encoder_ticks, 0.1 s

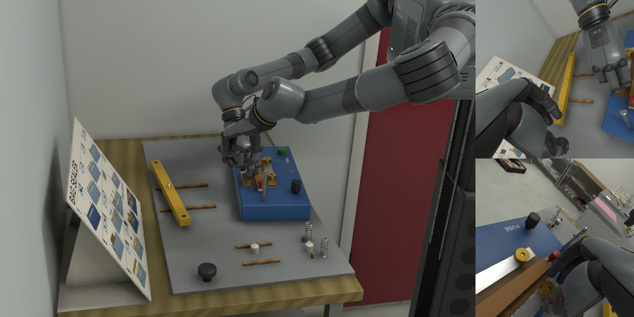R joints 36 29 -47 88 80 -75 -67, 496 -25 98, 1 0 -100, -37 93 0, 28, tips 17 25 124, 26 69 125, 6 69 125, -13 40 66. L joints 62 78 -90 125 40 -33 51, 520 152 208, 0 0 -100, -82 57 0, 28, tips 17 -24 124, 26 -69 124, 6 -69 124, -13 -40 67. Torso joints 850. Base. Camera 591 1430 840, -4 -90 -44, -100 3 3
2461,2382,1509,3047,2955,1191,1281,28,17,25,124,26,69,125,6,69,125,-13,40,66,2754,2940,1023,3469,2507,1672,2631,28,17,-24,124,26,-69,124,6,-69,124,-13,-40,67,850,0,0,2048

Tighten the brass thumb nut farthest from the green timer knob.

2458,2373,1503,3027,2950,1200,1269,28,17,24,124,25,70,125,6,69,125,-13,40,66,2754,2940,1023,3469,2507,1673,2630,28,16,-24,124,25,-69,125,6,-69,124,-13,-40,66,850,0,0,2048
